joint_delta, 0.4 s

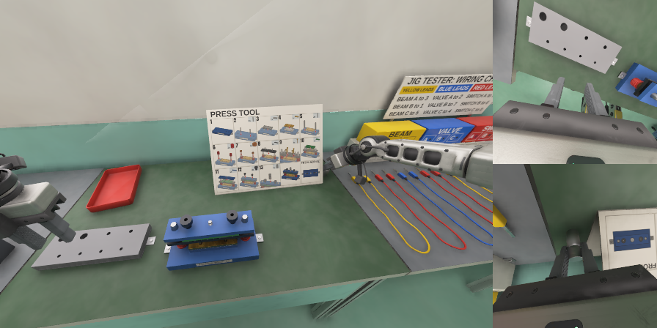R joints 83 55 -107 66 -78 33 -9, 617 -391 42, 55 16 -82, -27 96 0, 24. L joints 102 85 -98 124 93 -92 -131, 331 353 157, 0 0 -100, 19 -98 0, 39. Torso joints 344. Base. Camera 125 -9 479, 78 -8 -62, -10 -99 0

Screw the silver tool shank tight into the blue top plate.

R517514493525482506524476 L500501500501500500500500 B500500500
